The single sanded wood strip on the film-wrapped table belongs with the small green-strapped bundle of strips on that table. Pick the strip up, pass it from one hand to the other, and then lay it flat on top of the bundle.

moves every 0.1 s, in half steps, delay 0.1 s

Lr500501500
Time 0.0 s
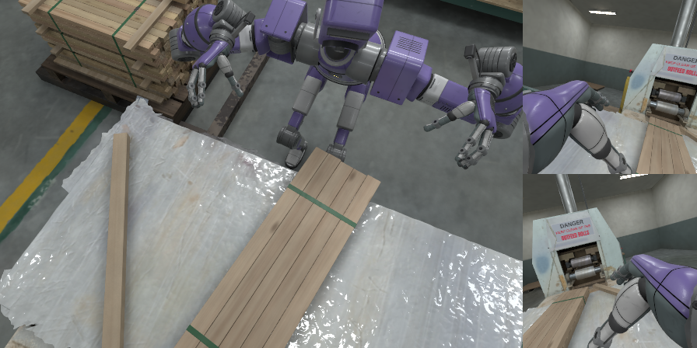C564 R477673390528555421422465448096t515488623i521606624m504606625r487607622e440710472 L603665353429557459477536590096t515512623i521394624m504394625r487393622e674710401

R490504495502502499500t500506501i500494501m500494500r500494500 L493500498t500494501i500506501m500506500r500506500
R474510486t500511501i500489501m500488500r500488500 L480500497501502497500t500489501i500511501m500512500r500512500
R450520473506506500500t500511501i500488501m500488500r500488500 L461500493t500488501i500512501m500512500r500512500
R427528462510510499500t500511500i500490500m500489500r500489500 L446500492502504495500t500489500i500510500m500511500r500511500
R416534456514514497500t500510501i500495501m500498500r500495500 L433502490504506492500t500490501i500505501m500502500r500505500
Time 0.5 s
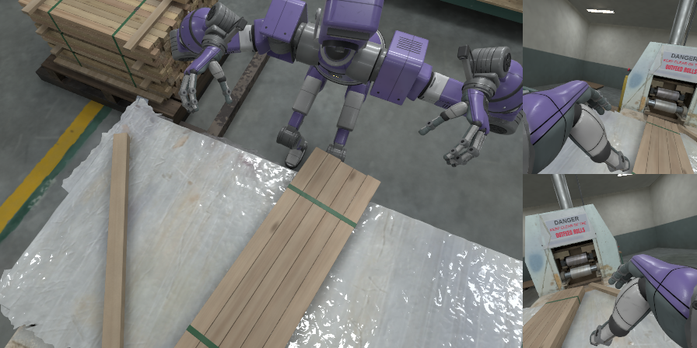C564 R467677385525558423420468450076t515501624i521592626m504593625r488593622e440712473 L596665352430559460479536591076t515499624i521408626m504407625r488407622e675702402

R410538451518516498500t500502500i500499500m500498500r500499500 L421502488503508490500t500499500i500501500m500502500
R408538450520520497500t500504500i500498500m500498500r500498500 L418502485502508489500t500495500i500501500m500502500r500501500
R410538449520522497500t501515500i500492500m500494500 L418502485504508488500t500485499i500508500m500506500
R410540449523522498500t500500499i500500499m500498500 L416500485504510488500t500500499i500500499m500502500
R412540449523522498500t500502500i500499500m500498500 L416502485506510487500t500505500i500499500r500501500
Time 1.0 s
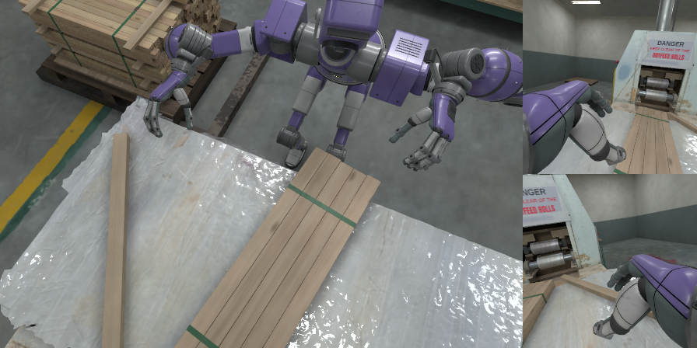C564 R443687372515571431411479459058t516513625i521585626m504588625r488589622e441713466 L575666349434568468490534593058t515486624i521414626m504412625r488410622e671675405

R412542449523522498500t499492500i500503500m500501500 L416504485506510487500
R414544448522522496500t500495500i500501500 L417504487505512485500
R411546447522524496500 L414504486505512485500
R414548448521522499500 L416506485505512485500
R415552447521520499500 L421508486504510486500
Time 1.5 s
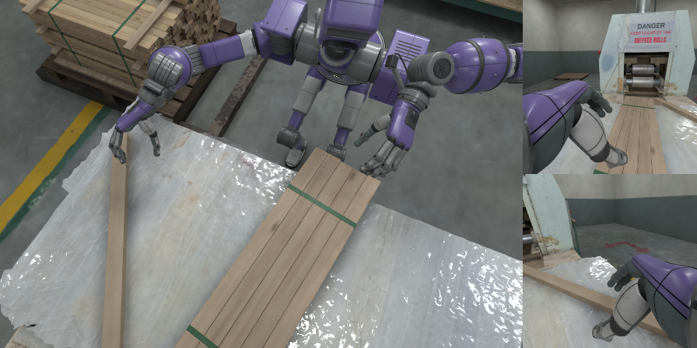C564 R420700359506584445404489473068t515505625i521588626m504589625r488589622e444710452 L554668346442578478503529596069t515495625i521411626m504411625r488411622e654653402

R420556448519518500500 L430508489504510488500
R427562450515518499500 L444506490503508490500
R437566454511514500500 L461504493502506495500
R456560465509510501500 L478502497
R477546476 L491500499500500500500
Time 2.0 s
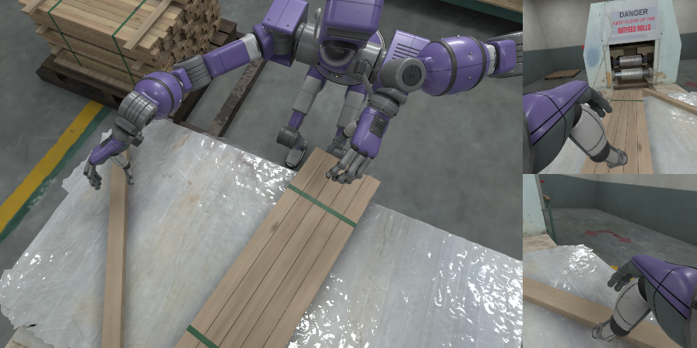C564 R401717348501591458401493485068t515505624i521588625m504589625r488589622e450707437 L541670344447583484511526596069t515495625i521411626m504411625r488411622e641646399

R491528486e504502492
Re499498503
Le502506495
hold
hold
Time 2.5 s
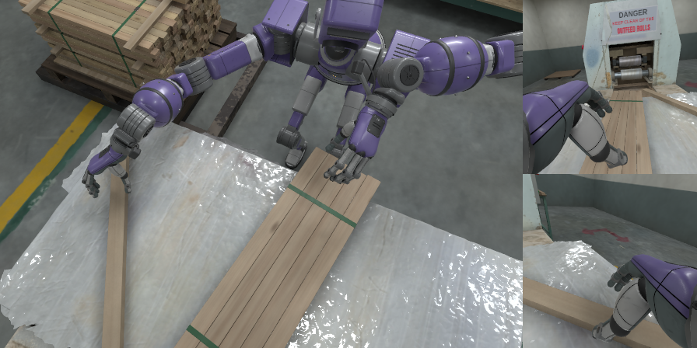C564 R401720347500591457401493485068t515505624i521588625m504589625r488589622e451707436 L541670344447583483511526596069t515495625i521411626m504411625r488411622e641646398

hold
hold
hold
L503502503499502498500
L507504508500504494500e506494511
L516506515499504492500e508488523
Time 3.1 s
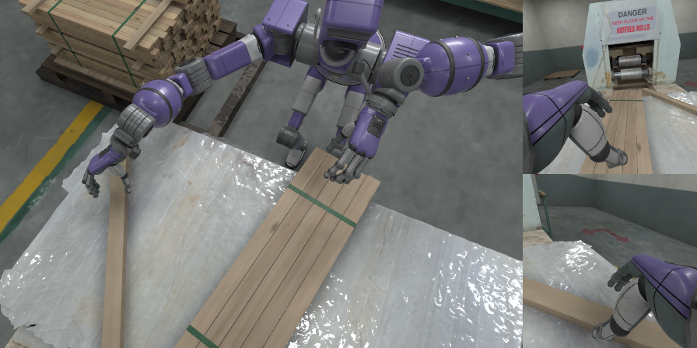C564 R401720347500590457401493485068t515505624i521588625m504589625r488589622e451707436 L541670344448584484513526596069t515495625i521411626m504411625r488411622e641646399

L523506522498506488500e513484536
L533508528498508484500e516486545
L541510532498510482500e520484557
L549510538498510484500e526486567
L557510541498510484500e529488575
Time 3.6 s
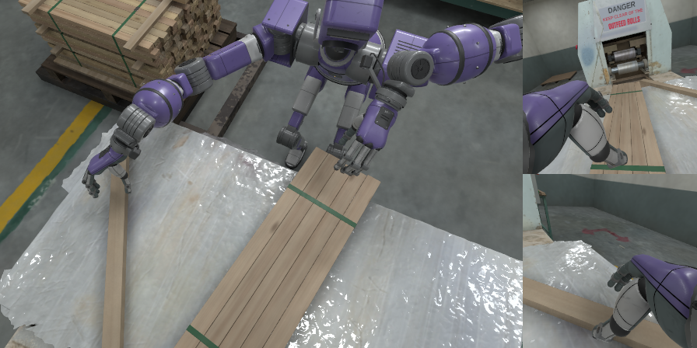C564 R401720347500590457401493485068t515505624i521588625m504589625r488589622e451707436 L552673353459590486524526594069t515495625i521411626m504411625r488411622e646642411

L563508546499510485500e533494582
L563506546500510489500e535500585
L564506547500508494500e533508588
L563504546499508498500e535518587
L556502544499508503500e533524582
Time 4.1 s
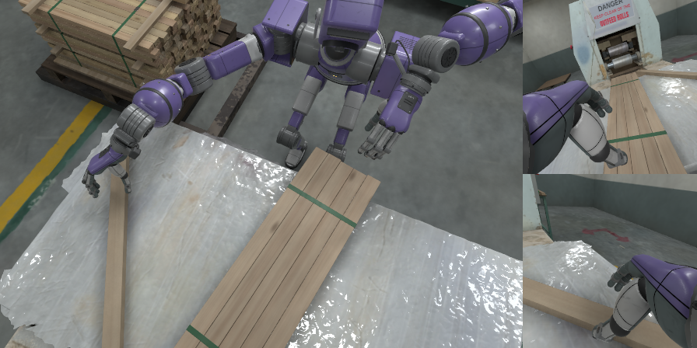C564 R401720347500590457401493485068t515505624i521588625m504589625r488589622e451707436 L567675364463592488532525591069t515495625i521411626m504411625r488411622e656644433

L551500541498508507500e532528578
L546500539497508510500e528532573
L538500535498508511500e524534562
L530500530498506511500e520532550
L523498524497504510500e516528539
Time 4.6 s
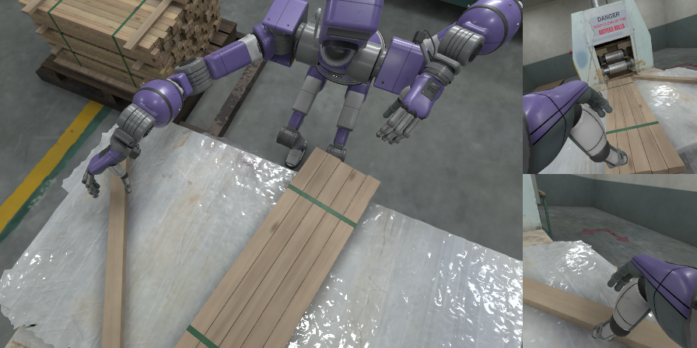C564 R401720347500590457401493485068t515505624i521588625m504589625r488589622e451707436 L579674374453588488536531588069t515495625i521411626m504411625r488411622e663652451

L516498515496504508500e512522528
L510498511
hold
L501500502500500500500
hold
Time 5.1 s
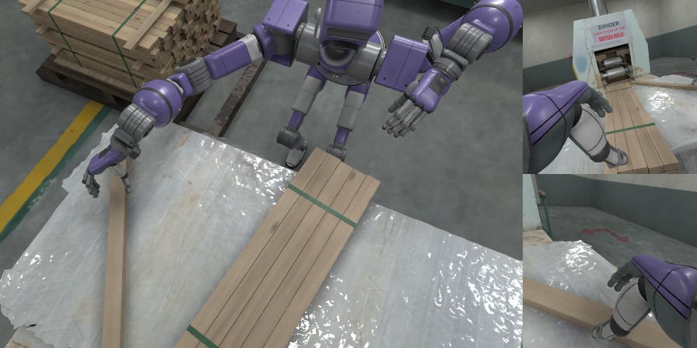C564 R401720347500590457401493485068t515505624i521588625m504589625r488589622e451707436 L580674376450586487536534587069t515495625i521411626m504411625r488411622e665656455

hold
R499502498
R502508493
R504516486
R505526477499502498500
R506536470t500503500i500498500m500497500r500497500
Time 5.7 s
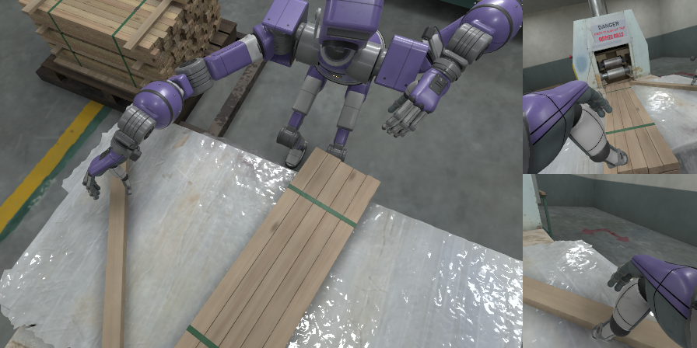C564 R401722345500590457401493485068t515505624i521588625m504589625r488589622e452708434 L580674376450586487536534587069t515495625i521411626m504411625r488411622e665656455

R506542468t500508500i500492500m500492500r500492500
R505542473t500512500i500488500m500488500r500488500
R502534482t500511500i500488500m500488500r500488500e507502489
R502524489t500510500i500488500m500488500r500488500e502498495
Rt500510500i500488500m500488500r500488500
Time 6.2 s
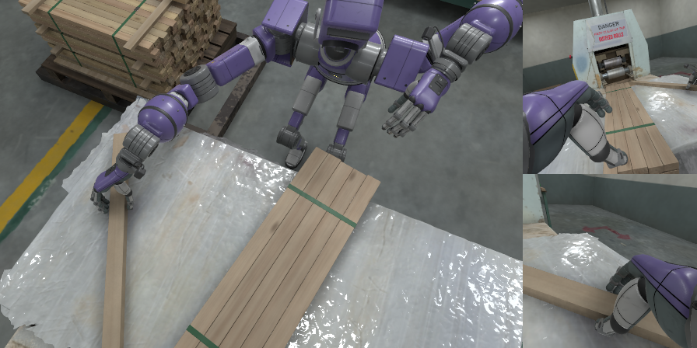C564 R402732338500590457401494486043t515517625i521575626m504575625r488575622e455709430 L580674376451586487536534587069t515495625i521411626m504411625r488411622e665656455

Rt500502500i500499500m500498500r500495500
R500502500t501511497i500495498m500498498
Rt502526493i499489496m500496497r500496499
Rt503535489i499482495m500492497r500495498
hold
Rt503534489i500481495m500490497
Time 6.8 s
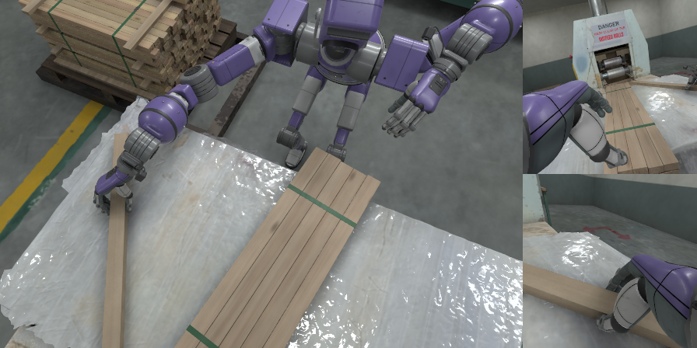C564 R402732338500590457401493486036t516520624i521571625m504571625r487571622e455709430 L580674376450586487536534587069t515495625i521411626m504411625r488411622e665656455

hold
Rr501495499
hold
R499500509
R497500527
R492500554
R486498581
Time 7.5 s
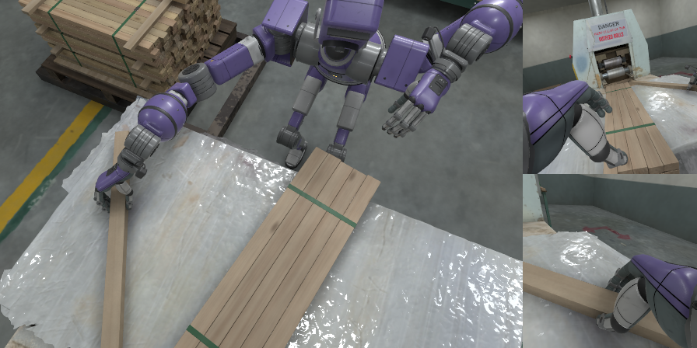C564 R401732343500590457401493486036t516520624i521571625m504571625r488571622e451711436 L580674376450586488536534587069t515495625i521411626m504411625r488411622e665656455

R485498595
R485498595
R489498576
R492496556t501534489i499480494
R496498531t500518496i499490498m500495499r500498499
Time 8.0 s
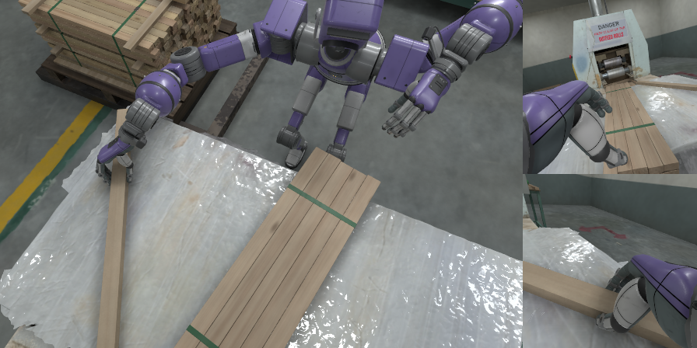C564 R398732363500590457401493486036t516520624i521571625m504571625r488570622e443715457 L580674376450586487536534587069t515495625i521411626m504411625r488411622e665656455

R498498513t501500500i501500500m500499500r501500500
Rt500499500i501501500m500501500r500501500
Rt500499500i500502500m500502500r500502500
Rt500499500i500502500m500503500r500503500
Rt500498500i500503500m500503500r500503500
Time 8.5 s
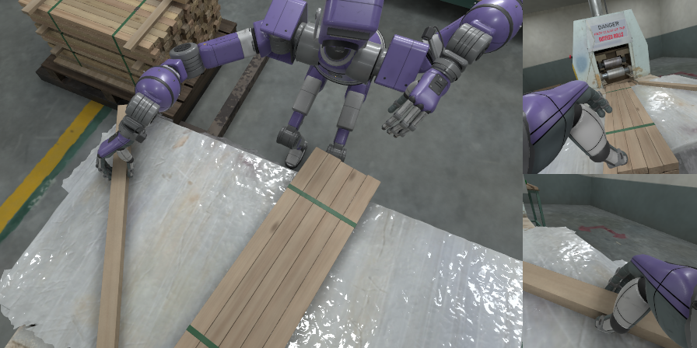C564 R398732365500590457401493486042t516517624i521574625m503574625r488573622e442715459 L580674376450586487536534587069t515495625i521411626m504411625r488411622e665656455

R500500500t500493500i500508500m500508500r500509500
Rt499492500i500509500m500509500r500510500
Rt499495500
hold
Rm501501500
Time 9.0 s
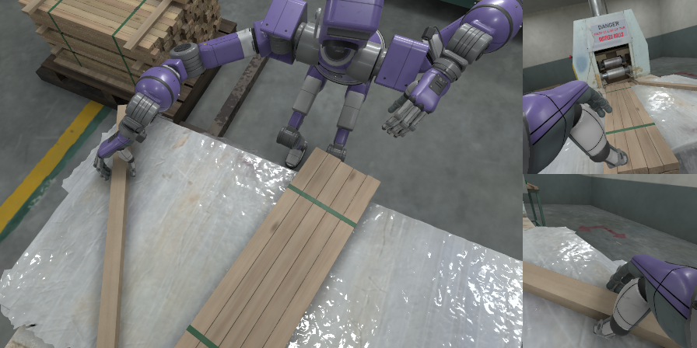C564 R398732365500590457401493486058t515510624i522583625m504583625r488584622e442714459 L580674376450586487536534587069t515495625i521411626m504411625r488411622e665656455

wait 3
R501498491
R503496473
R507496449
R512498426
R515502410501500502500
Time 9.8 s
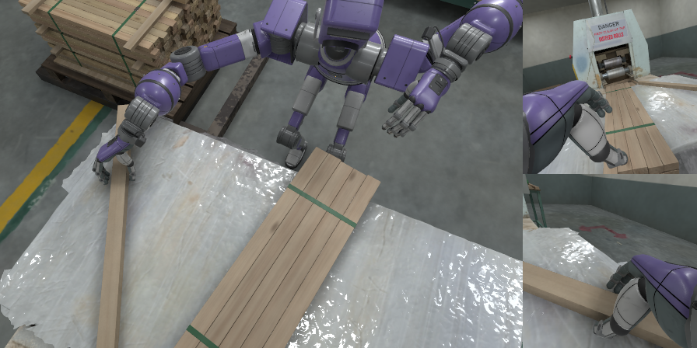C564 R399731356501590457401494486058t515510624i522583625m504583625r488584622e445713449 L580674376451586487536534587069t515495625i521411626m504411625r488411622e665656455

R513504406
R510504422501502502500t500506500i499494500m500494500r499495500
R508504446t500511500i499489500m500489500r499489500
R505502466t500512500i500488500m500488500r500488500
Rt500511500i500488500m500488500r500488500
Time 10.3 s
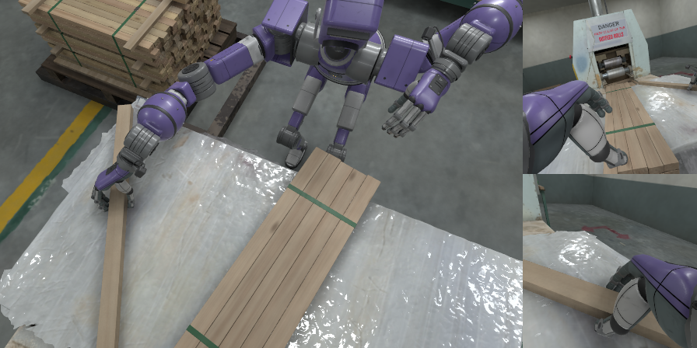C564 R402732339500591458401493486044t515517625i521576626m504576625r487576622e455709430 L580674376451586487536534587069t515495625i521411626m504411625r488411622e665656455

R501502496i500501500m500501500r500495500
Rt501511498i500494499m500498499r500498499
R500502500t502525493i500488496m500495497r500496499
Rt503534488i499480494m500490496
Rt503533489m500491497
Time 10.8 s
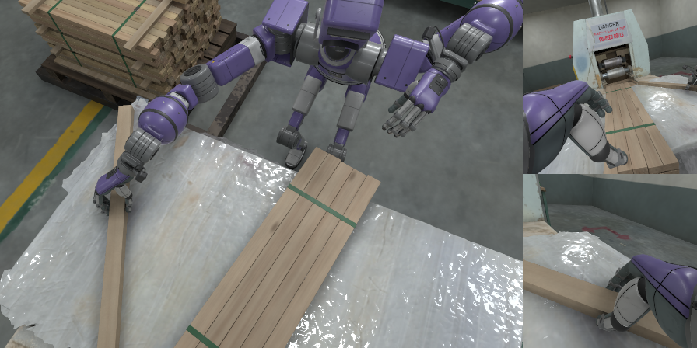C564 R402732338499591458401493486036t515521624i520572625m504572625r487571622e455709430 L580674376450586487536534587069t515495625i521411626m504411625r488411622e665656455

Rt503534488i499479494m500489497
Rr501495499
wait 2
R500498500497500499500 L507518495501504504500
R500496500496500499500 L513538489501508508500e543548466
R500492500489500498500 L517552481501518515500e568586433
R501482502484498497500 L517558475503526520500e570608416
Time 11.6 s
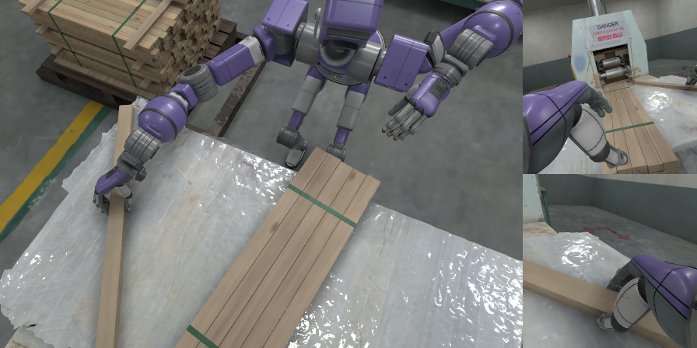C564 R402732338500590456401493486036t515521624i520572625m504572625r488571622e454710432 L582679374447584490538535585069t515495625i521411626m504411625r488411622e673665448

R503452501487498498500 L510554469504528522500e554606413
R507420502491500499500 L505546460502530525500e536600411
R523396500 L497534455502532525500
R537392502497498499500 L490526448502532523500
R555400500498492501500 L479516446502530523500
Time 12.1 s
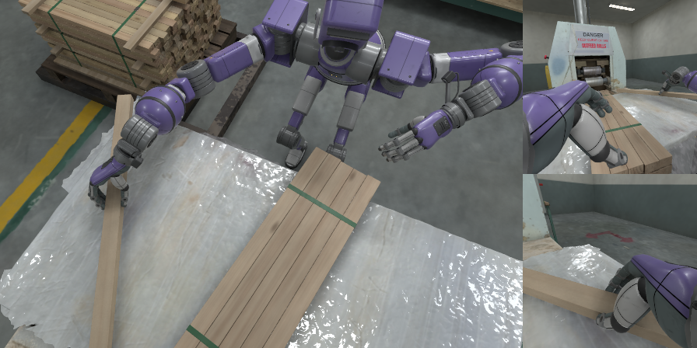C564 R405716338501586449401493486036t516521624i520572625m504571625r488570622e453703433 L582690365430570509552542574069t515495625i521411626m504411625r488411622e682690424

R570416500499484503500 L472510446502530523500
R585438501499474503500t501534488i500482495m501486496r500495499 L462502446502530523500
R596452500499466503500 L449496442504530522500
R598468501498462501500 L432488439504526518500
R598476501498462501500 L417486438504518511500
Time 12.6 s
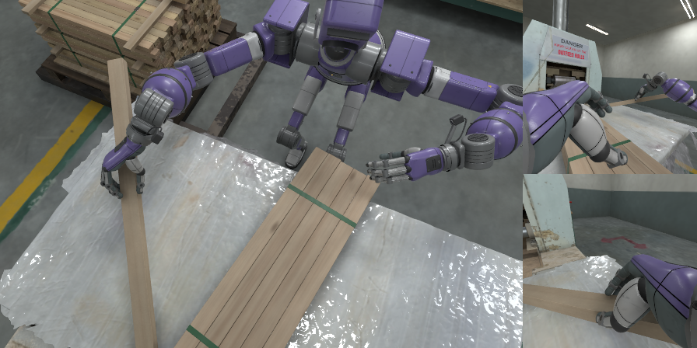C564 R428698338511585448407490464027t518525624i520561623m503574626r487570622e451700436 L570690350423554533562553558069t515495625i521411626m504411625r488411622e672703396

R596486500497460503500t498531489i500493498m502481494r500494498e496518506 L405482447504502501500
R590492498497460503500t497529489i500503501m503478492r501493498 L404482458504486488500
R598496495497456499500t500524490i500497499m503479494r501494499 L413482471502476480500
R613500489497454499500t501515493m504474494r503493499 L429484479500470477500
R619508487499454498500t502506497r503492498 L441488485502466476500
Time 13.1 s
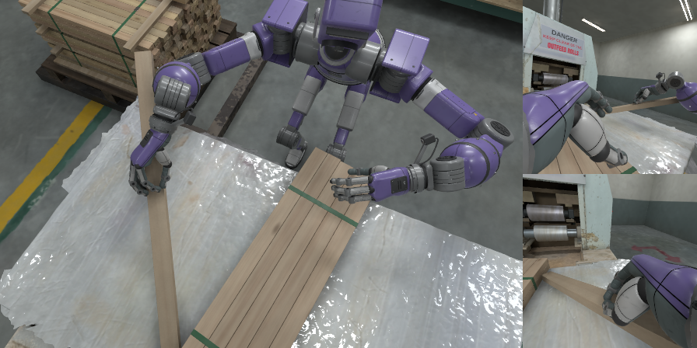C564 R446694339522585452422486440001t516548617i520557622m504571625r482587623e450703437 L548687340425559530562546564069t515495625i521411626m504411625r488411622e654702376

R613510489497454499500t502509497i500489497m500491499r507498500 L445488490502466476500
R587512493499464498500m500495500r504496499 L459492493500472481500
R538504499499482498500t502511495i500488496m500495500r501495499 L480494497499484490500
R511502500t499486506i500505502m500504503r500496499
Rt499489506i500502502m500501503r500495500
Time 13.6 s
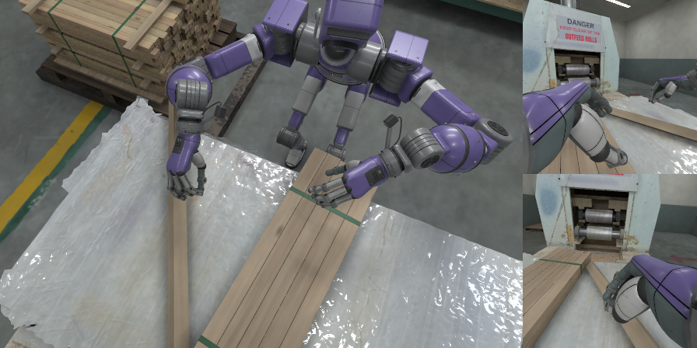C564 R466695338534584458441485421000t516546619i522556623m504555623r488579621e451706436 L538685338431571516554536576069t515495625i521411626m504411625r488411622e648695372

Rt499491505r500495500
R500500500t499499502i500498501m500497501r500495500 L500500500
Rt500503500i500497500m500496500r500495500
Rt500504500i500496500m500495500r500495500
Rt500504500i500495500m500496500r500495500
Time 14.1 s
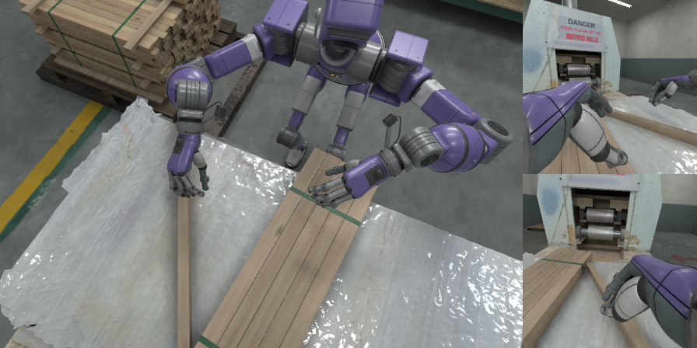C564 R466695338534584458441485421001t515539624i521556625m504554625r488574621e451706436 L538685338431570515554536576069t515495625i521411626m504411625r488411622e648695372

Rt500499500i500499500m500502500r500490500
R493504505502504499500t500491500i500508500m500511500
R482510510504510499500t500485500i500514500m500515500r500499500
R474516516506520498500t500482500i500516500m500517500r500509500
R471518519508528497500t500481500i500518500m500514500r500514500
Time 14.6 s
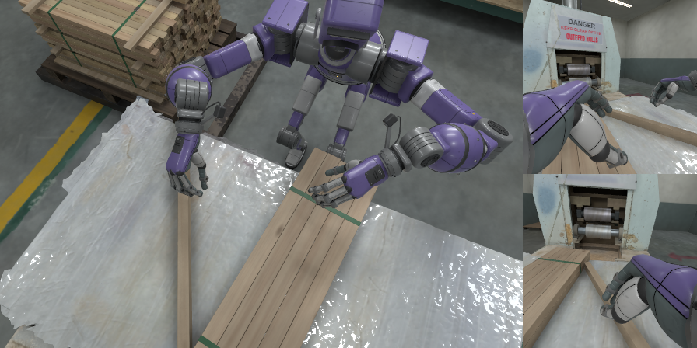C564 R464697339533585458437487424018t515530624i521563625m504564625r488566622e451706437 L538685338431570515554536576069t515495625i521411626m504411625r488411622e648695372

R469520520509532497500t500484500i500516500m500515500r500515500
R470520517509534497500m500511500
R472520516511536496500
R474520516511536496500
R475522513511534496500
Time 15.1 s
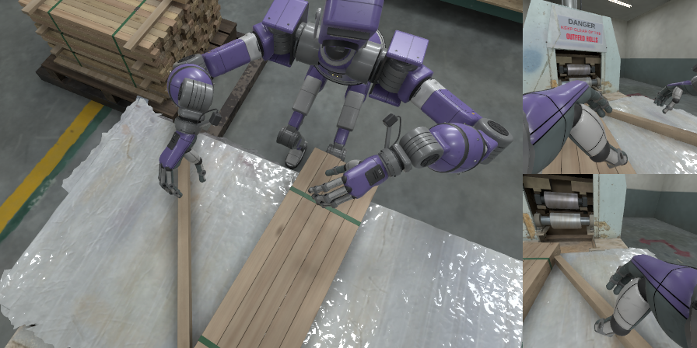C564 R456702344523587457417495445055t515512624i521582625m504582625r488583622e450705438 L538685338431570515554536576069t515495625i521411626m504411625r488411622e648695372

R477524512511534496500
R477526512511536496500
R478530510512536498500
R480534509511534496500
R483538506511530496500e506492492
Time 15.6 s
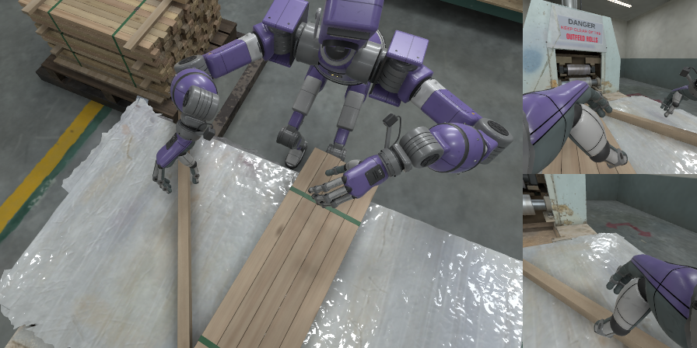C564 R449710347512591460403503477055t515512624i521582625m504582625r488583622e452705435 L538685338431570515554536576069t515495625i521411626m504411625r488411622e648695372

R486538503509524497500e503492497
R493532498506516498500e501492497
R497522499502508499500
hold
R500500500
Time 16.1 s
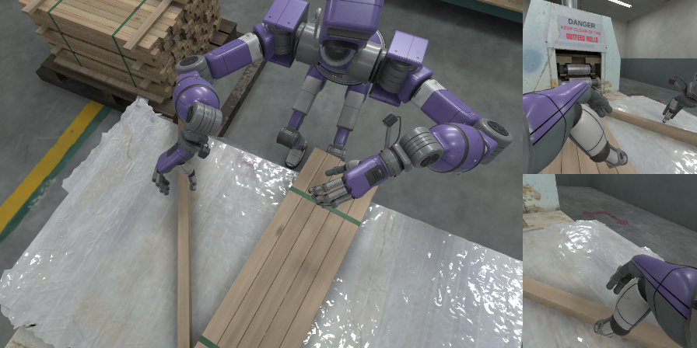C564 R447717347509592463401505490055t515512624i521582625m504582625r488583622e452704435 L538685337431570515554536576069t515495625i521411626m504411625r488411622e648695372

hold
hold
R501506497
R502514495
R502528493
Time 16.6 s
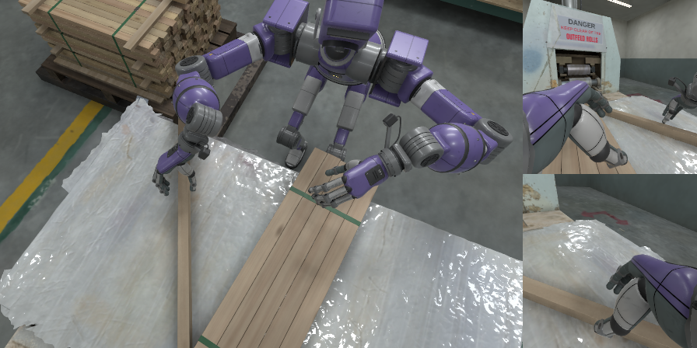C564 R447718347509592463401505490055t515512624i521582625m504582625r488583622e452704434 L538685338431570515554536576069t515495625i521411626m504411625r488411622e648695372

R503540490t500503500i500499500m500499500r500499500
R502546489t500508500i500493500m500493500r500493500
R504544488t500513500i500488500m500488500r500488500
R503536490t500512500i500488500m500488500r500488500
R502526493t500510500i500489500m500489500r500489500
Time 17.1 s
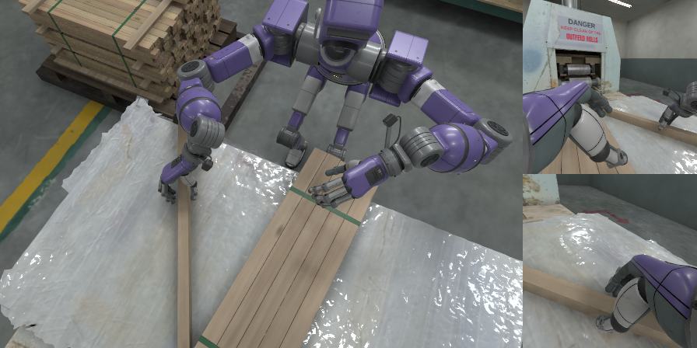C564 R448729344509593463401505490033t515523625i521571625m504571625r488572622e453709434 L538685338431570515554536576069t515495625i521411626m504411625r488411622e648695372

R501514496t500505499i499497500m500499500r500494500
Rt501516496i499491498m500496499r500494500
Rt502525491i499486495m500493497r500496499
Rt503528489i500483494m500491497r500494498
Rt503529488i500483494r501493498
Rt504531488i499482494m500490497r501494498
Ri499482494
hold
Rm501491497
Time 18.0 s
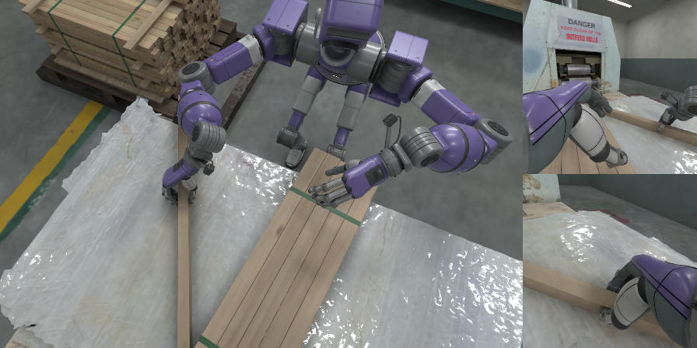C564 R448730344509592463401505489022t515528624i521565625m504566625r488566621e453710434 L538685338431570515554536576069t515495625i521411626m504411625r488411622e648695372

hold
R498498501
R496496501
R492490501498500501500
R485478499496500499500
R473466497494500500500
R458452496494496500500
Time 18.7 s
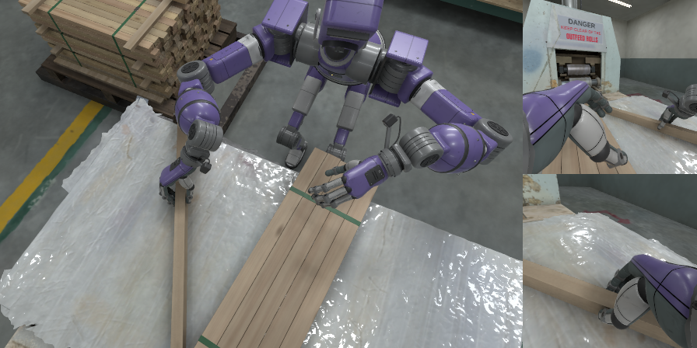C564 R444726343509592461401505489022t517529624i521566625m504566625r488565621e452709435 L538685338431570515554536576069t515495625i521411626m504411625r488411622e648695372

R446446492496488506500
R441440489497484516500
R445440488494482525500t500531487i499481493r500497499
R454438491492484531500
R461436493491486535500
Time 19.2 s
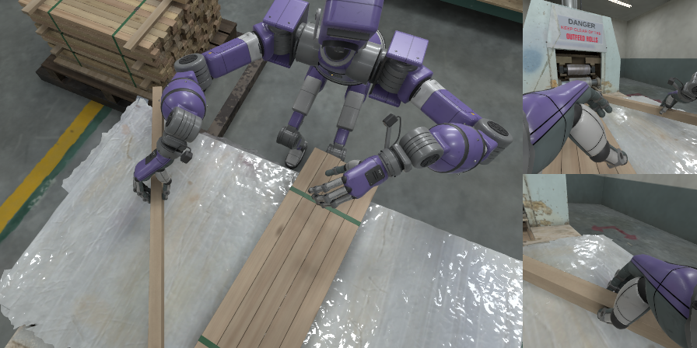C564 R430711340498591458404486475022t516529624i520566625m504566625r488565621e451702437 L538685338431570515554536576069t515495625i521411626m504411625r488411622e648695372

R472434493489488536500
R478432493489492536500
R483434495490494531500
R488438496490496527500
R491448499492498520500
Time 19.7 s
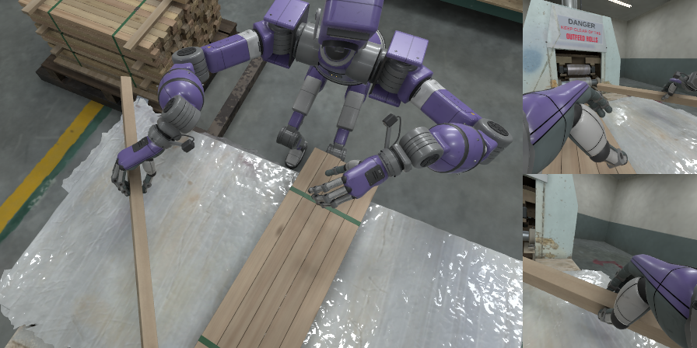C564 R424695338476583450414458472022t516529624i520566625m504566625r488565621e450698439 L538685338431570515554536576069t515495625i521411626m504411625r488411622e648695372

R496460499496500512500t500531487
R500476500498500505500
R500484500
hold
hold
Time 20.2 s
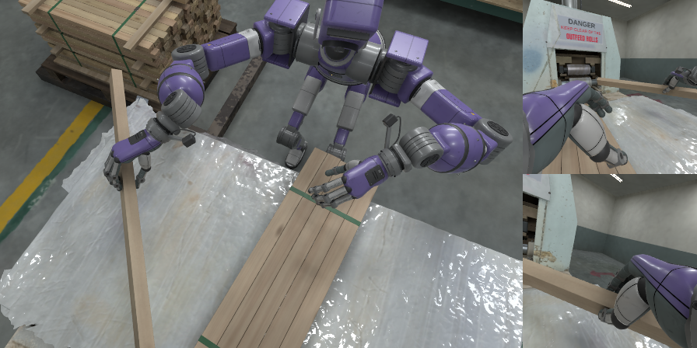C564 R423691338473582449415455472022t516529624i520566625m504566625r488565621e450696438 L538685338431570515554536576069t515495625i521411626m504411625r488411622e648695372

hold
R507498502 L498492501503498497500
R516500503499496503500 L496484501506496494500
R531502504499492503500 L494478500511494490500
R549504506499488504500 L493474498515492488500
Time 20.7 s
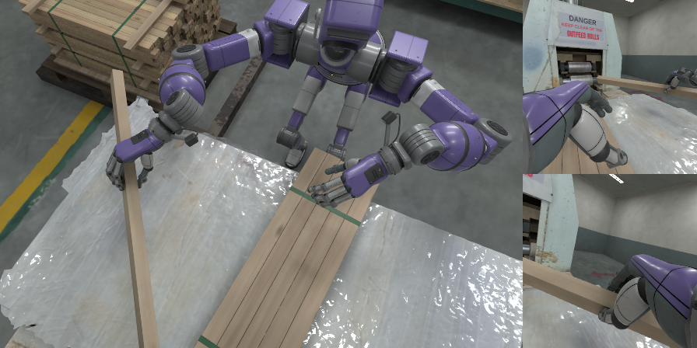C564 R427691339474581447417453469022t516529624i520566625m504566625r488565621e449697439 L537682338434573518553528580069t515495625i521411626m504411625r488411622e645692371

R573504508498480507500 L489472498520490484500
R588506509497472510500 L487472498521488482500
R591506510495466510500 L485474499520488480500
R593506511493462511500 L484476497520488480500
R589506511493462511500 L482480498520488480500
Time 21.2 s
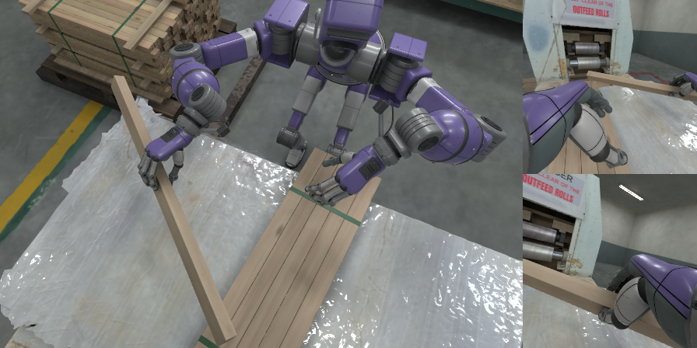C564 R448693340481577439431446453022t515529624i520566625m504566625r488565621e446701445 L535676337444579525548506588069t515495625i521411626m504411625r488411622e633682368

R582506509493462511500 L480484497521486482500e442466491
R580504510491462510500 L478488497523486481500e438470492
R578504510490462508500 L477492495520488480500e434474494
R577502509490462508500 L475498496520488480500e430482493
R579502508490460508500 L475504496520488480500
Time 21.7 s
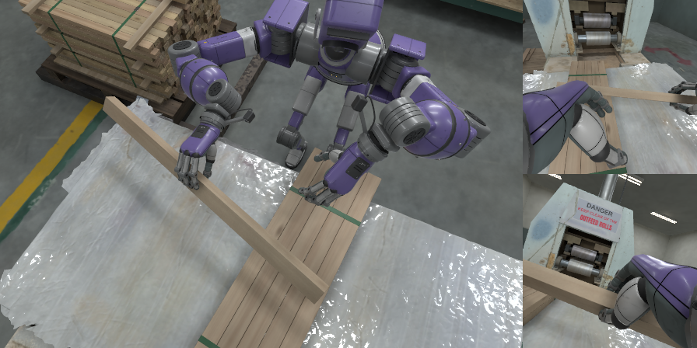C564 R469695342497571430455436438022t515528624i520565625m504566625r488565621e444704451 L529673336454582535536481591069t515495625i521411626m504411625r488411622e617675366

R577502509490462508500 L475510496523488481500
R580502510487462507500 L475512496523488481500
R584498508487462507500 L475514496520486480500
R588500509489462506500 L475516496519488481500
R590498508489466504500 L478518497517490483500
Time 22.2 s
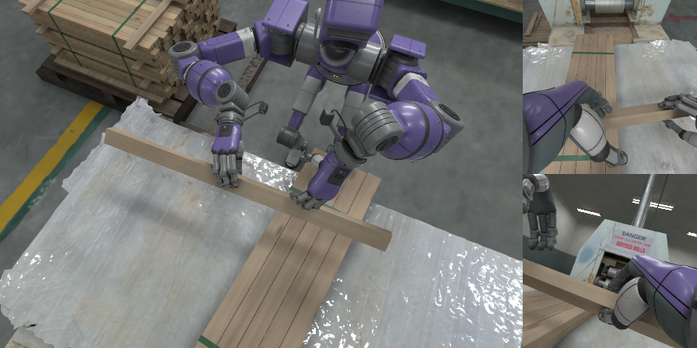C564 R491695344517564425482427434022t515528624i520565625m504566625r488565621e444708452 L523677336464581547521458588069t515495625i521411626m504411625r488411622e600670367

R590498508488468502500 L480518497516490486500
R575494507492476501500 L484514497511492490500
R558494507494484500500 L489512498506496494500
R536494504496490501500 L494506500503498497500
R520498502
